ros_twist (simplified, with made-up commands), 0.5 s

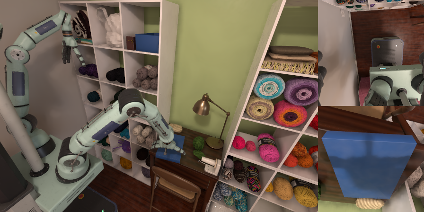R 520 -553 95, 41 7 -91, -17 99 1, 152, tips 0 -119 157, 15 118 160, -15 118 160. L 490 225 641, 0 0 -100, 0 -100 0, 152, tips 0 92 177, 15 -91 178, -15 -91 178. Camera -235 -813 922, 79 36 -49, 44 -90 4

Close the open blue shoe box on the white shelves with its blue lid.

right_twist: {linear: {x: 0.003, y: -0.012, z: -0.028}, angular: {x: 0.00, y: -0.03, z: 0.01}}
right_gripper: {position: 0.152}
right_thumb: {thumb_x: 0.000, thumb_y: 0.000, thumb_z: 0.000}
right_index: {index_x: 0.000, index_y: 0.000, index_z: 0.000}
right_middle: {middle_x: 0.000, middle_y: 0.000, middle_z: 0.000}
left_twist: {linear: {x: 0.000, y: 0.000, z: 0.000}, angular: {x: 0.00, y: 0.00, z: 0.00}}
left_gripper: {position: 0.152}
left_thumb: {thumb_x: 0.000, thumb_y: 0.000, thumb_z: 0.000}
left_index: {index_x: 0.000, index_y: 0.000, index_z: 0.000}
left_middle: {middle_x: 0.000, middle_y: 0.000, middle_z: 0.000}
